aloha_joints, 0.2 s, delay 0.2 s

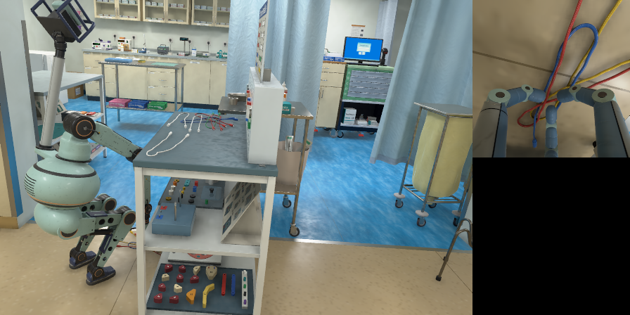R joints 3 105 61 -10 0 -18, 335 -30 44, 0 -1 -100, 91 42 0, 21, tips 0 -19 133, 16 9 132, -16 9 133. Torso joints 11. Base. Camera -811 -1680 1336, 73 60 -33, 66 -75 7
[0.056, 1.828, 1.070, -0.174, -0.007, -0.319, 0.15, 0.000, -0.019, 0.133, 0.016, 0.009, 0.132, -0.016, 0.009, 0.133, 0.011, 0.000, 0.000, 0.000]

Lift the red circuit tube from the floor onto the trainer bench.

[0.042, 1.896, 0.971, -0.201, 0.023, -0.490, 0.15, 0.000, -0.019, 0.133, 0.015, 0.009, 0.133, -0.016, 0.009, 0.133, 0.011, 0.000, 0.000, 0.000]
